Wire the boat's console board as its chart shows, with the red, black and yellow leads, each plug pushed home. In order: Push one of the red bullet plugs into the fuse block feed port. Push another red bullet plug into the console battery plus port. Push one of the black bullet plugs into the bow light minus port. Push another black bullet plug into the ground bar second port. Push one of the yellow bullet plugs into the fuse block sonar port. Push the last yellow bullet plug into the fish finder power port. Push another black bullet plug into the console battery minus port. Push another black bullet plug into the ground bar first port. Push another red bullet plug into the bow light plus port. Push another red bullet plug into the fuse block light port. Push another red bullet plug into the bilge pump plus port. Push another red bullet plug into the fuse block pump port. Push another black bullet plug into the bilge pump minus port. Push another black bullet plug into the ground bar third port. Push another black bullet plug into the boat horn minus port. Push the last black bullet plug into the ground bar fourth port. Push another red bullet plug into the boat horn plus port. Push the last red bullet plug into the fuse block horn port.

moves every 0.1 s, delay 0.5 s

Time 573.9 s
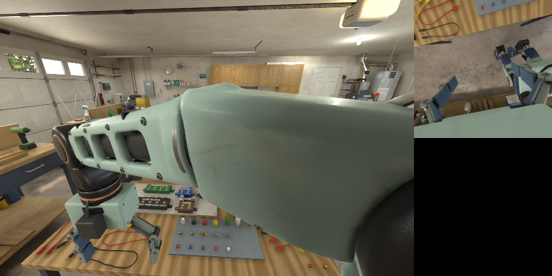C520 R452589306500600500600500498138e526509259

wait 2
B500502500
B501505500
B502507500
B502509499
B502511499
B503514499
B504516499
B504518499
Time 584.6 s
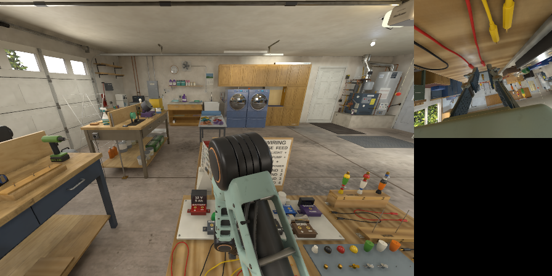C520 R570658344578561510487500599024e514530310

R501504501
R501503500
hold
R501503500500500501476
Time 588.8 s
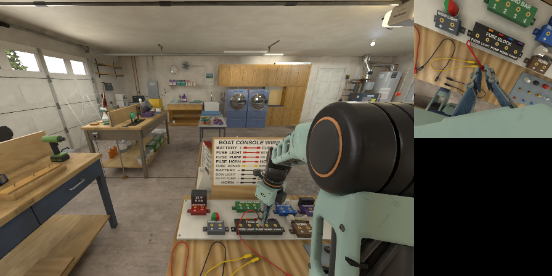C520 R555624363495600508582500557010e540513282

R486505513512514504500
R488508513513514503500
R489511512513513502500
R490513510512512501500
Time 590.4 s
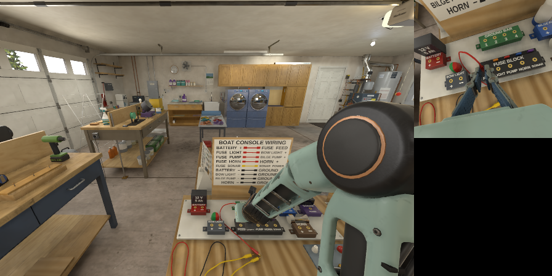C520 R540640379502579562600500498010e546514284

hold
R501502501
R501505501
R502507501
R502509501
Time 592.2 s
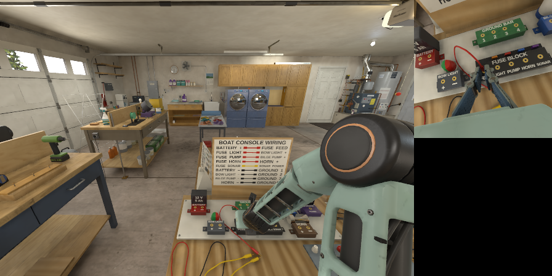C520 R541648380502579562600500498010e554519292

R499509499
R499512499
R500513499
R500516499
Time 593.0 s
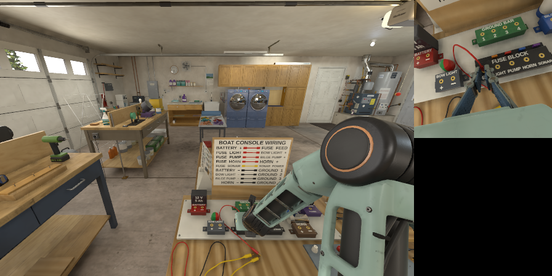C519 R541650380502578563600499498010e556521295

R499502500
R499499500
hold
R499499500
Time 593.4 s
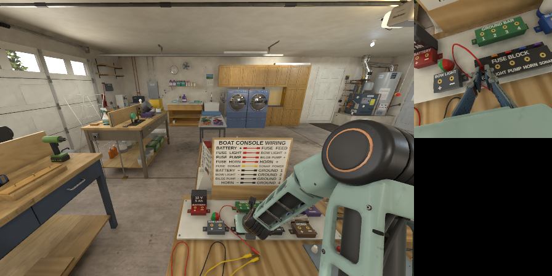C519 R541652381502577564600499497011e558522296

hold
hold
R499499500500500500515
hold
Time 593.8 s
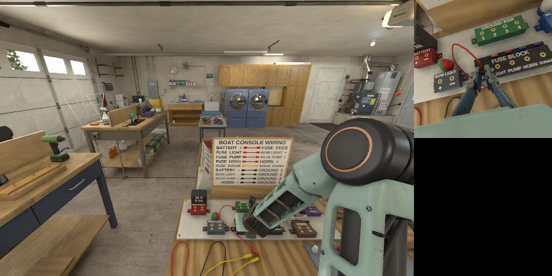C520 R541651380502578562600500497011e557521294

R500499500
hold
R501499500
R500496499
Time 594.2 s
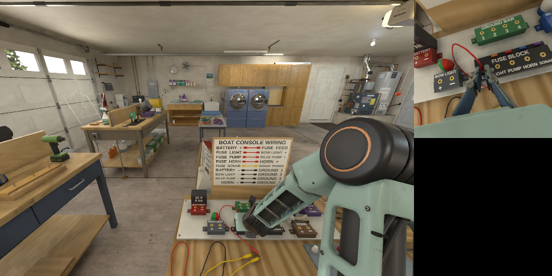C520 R541651380502578562600500497011e556521294

R500492497
R500486493499499500500
R501483490496498500504
R502485489493496500500
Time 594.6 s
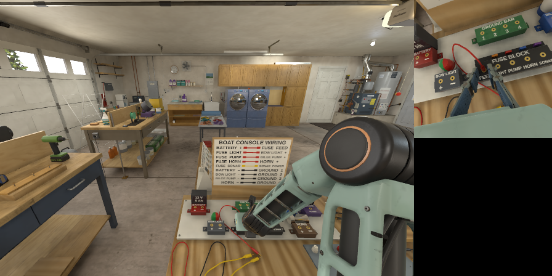C520 R541651380502578562600500497026e556521294

R501489490491494500500
R500494493490494500500
R500498496490494500500e475498502
R501500497489494499500e484501506
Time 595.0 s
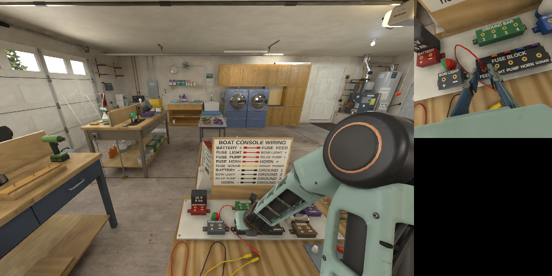C520 R541646378501579561600500498026e554518290

R503502495487493498500
R502503495485491497500
R501503495484490497500
R501503495483490496500
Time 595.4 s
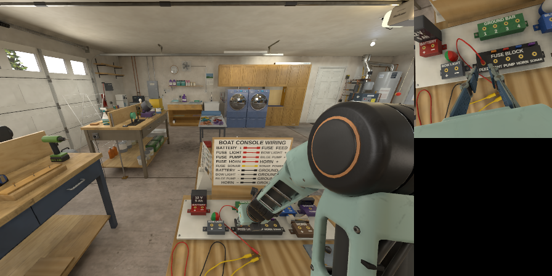C520 R541642374496587550600500507030e542514284

R502502494483490495500
R502502494484490495500
R502503495485491495500
R501503495485491494500
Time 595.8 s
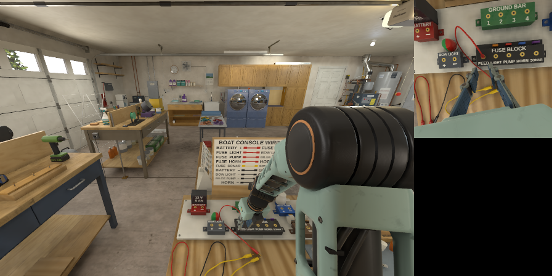C520 R542643372494595530598500520030e537515287

R501503495485490493500
R501502495485490493500
R502503496486490492500
R501503496486490491500
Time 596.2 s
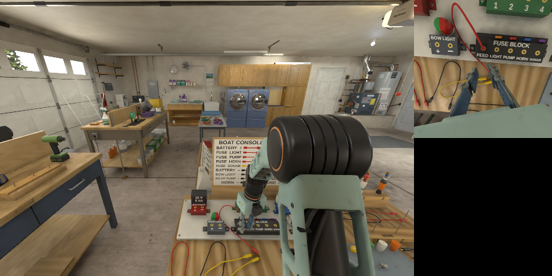C520 R543644369498600505594500534030e535519296

R501503496486490491500
R502503496486490491500
R502503496487490490500
R502504496488490489500
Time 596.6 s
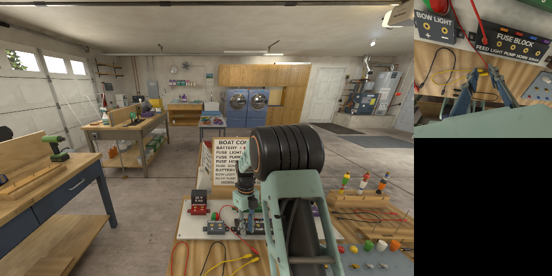C520 R544645367509598482588500548030e531525306

R501506497489491490500
R501509498491493492500
R501512499493495494500
R501513499496497496500
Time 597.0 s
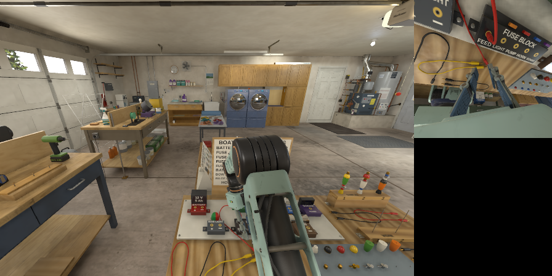C520 R544646365527590465579500561030e525533316

R501511500499498498500
R500509500
R500505500500500500500
hold
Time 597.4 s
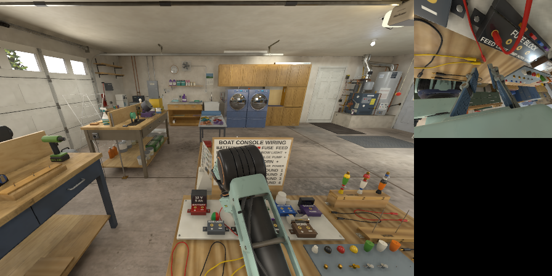C520 R545649364543579456571500570030e519542323

hold
hold
R500501500500500500489
R501503499
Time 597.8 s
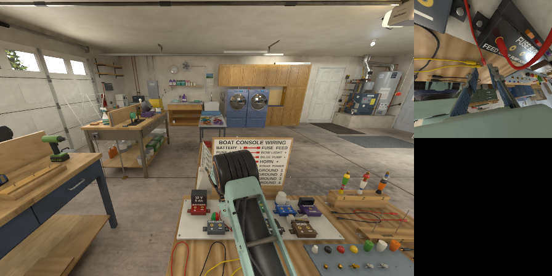C520 R545654364546576455570500572030e516546326

R502504499500499500500
R503504499
R503505499500499500500e497500499
R503505498
R502505498500499501500
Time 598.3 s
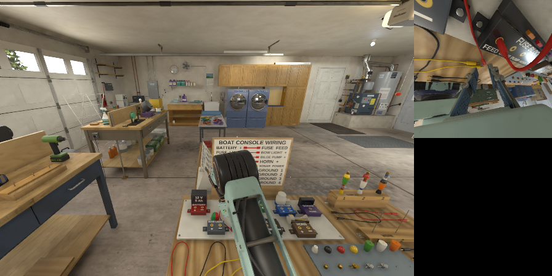C520 R545654364546576455570500572029e516547326

R503504499
R503504499501499500500
R503505499
R502505498500499500500
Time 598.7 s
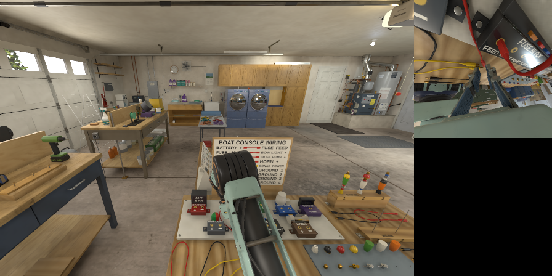C520 R546656363547576455569500572019e516547326

R503505499
R502505499
R502505498
R502505498
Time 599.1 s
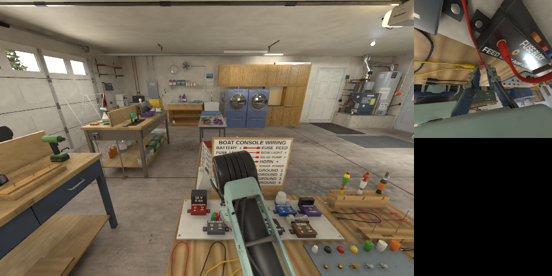C520 R547658363547577456568500573019e516547326

R502504498
R502505498
R502504499
R501503500
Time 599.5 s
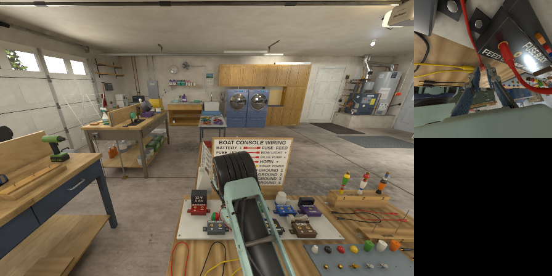C520 R549660362547577457567500574019e516548327

R500502500
hold
hold
R500501500
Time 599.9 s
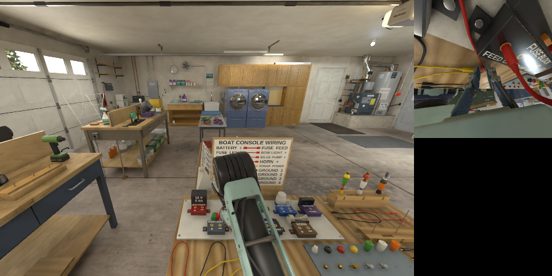C520 R549663361547577457567500574019e516549327

R500500500500499500491
R500500500500499500481
hold
hold
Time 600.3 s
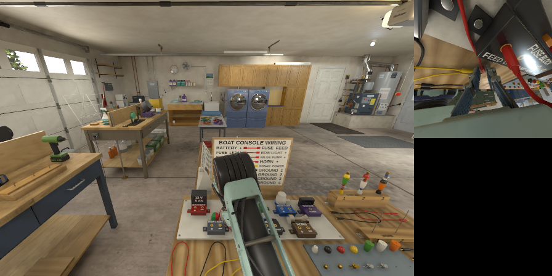C520 R550663361547577457567500574019e516549328

hold
hold
hold
hold
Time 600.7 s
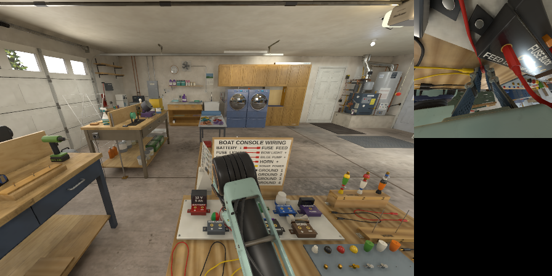C520 R550663361548577457567500574011e516549327

hold
R500497500
R499492500501501501500
R499484500502502502500
R499474501503503503500
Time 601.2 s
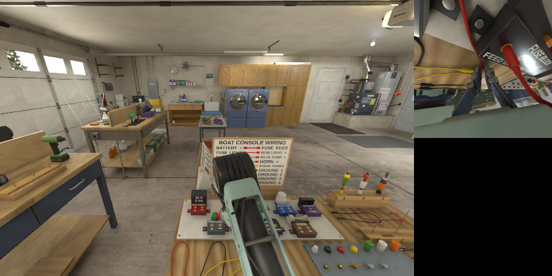C520 R550663361548577457567500574010e516549327

R497464502505505506500
R496457502507506508500
R494452504510508510500
R491452506511509510500
R488452509511509510500
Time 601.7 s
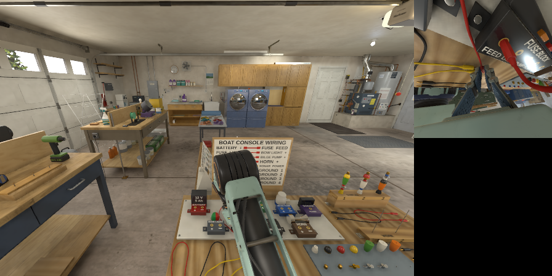C520 R549659361546578458568500574010e517546325

R485453511512509510500
R481456513512509510500
R477457516513510509500
R473461519513510508500
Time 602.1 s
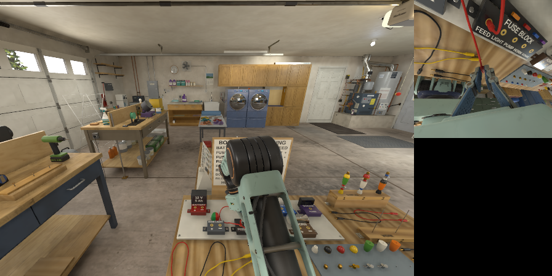C520 R548641363533587464574500567010e524532314

R470464522514509508500
R467471524514509508500
R464476526514509507500
R461482529515509507500
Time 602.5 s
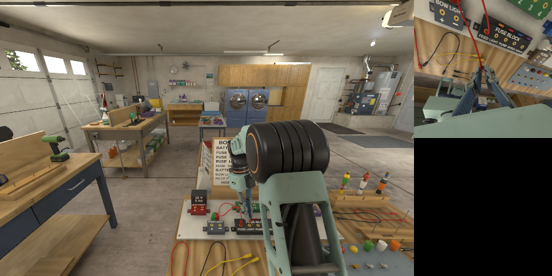C520 R541620367515596478583500556010e529521300

R459489529515509506500
R460498529515509506500
R459505529516509505500
R460513529516509504500
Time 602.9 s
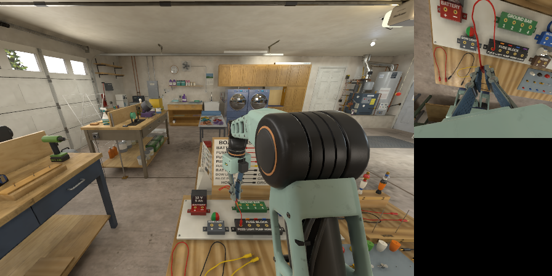C520 R528604376501600497590500544010e529517292

R463521526516508504500
R467530524517509504500
R472536521517509503500
R477541517517509502500
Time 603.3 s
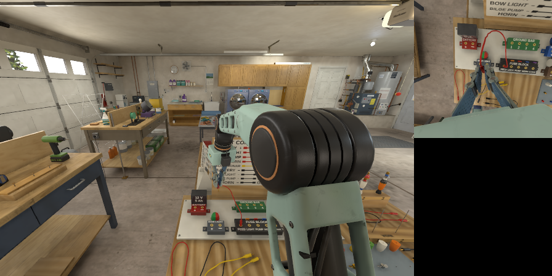C520 R511599389494598519595500531010e526516289

R482546514516509501500
R488546509515508501500
R492545506514507500500
R496538503511505499500
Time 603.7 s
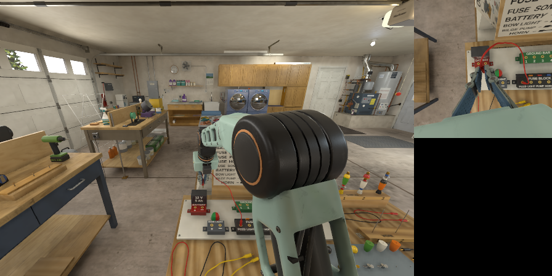C520 R494607401492590543599500517010e520517290

R498531501507503499500
R501525500504502500500
R501518500
R501513500
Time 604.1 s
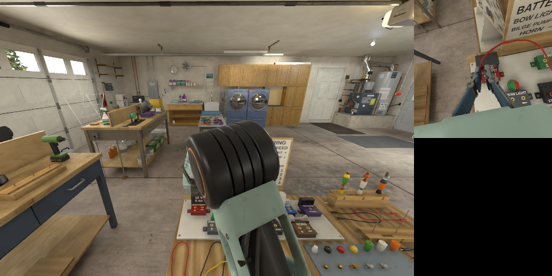C520 R486626408497577564600501503010e504523292

R500508500
hold
hold
hold
